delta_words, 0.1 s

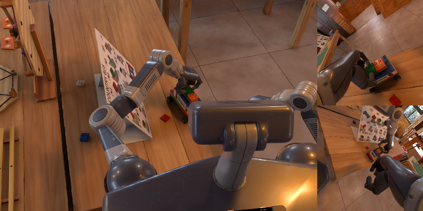R 312 927 688, 0 100 0, -81 0 59, 7, tips 18 31 107, 18 63 107, 7 43 74, -10 40 66, -21 39 60. L 118 1008 913, 1 100 -3, -89 0 -45, 16, tips 17 -25 107, 18 -67 108, 7 -45 62, -10 -43 56, -22 -41 51. Base. Camera 1129, 0 77 64, 100 0 0

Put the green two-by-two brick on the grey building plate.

R right 0 tipaway 0t500500500i500500500m500501501r500500500l500500500 L left 1 down 9 tipaway 0 close 15t500490496i502513495m500500500r500500500l501501501 B500500500
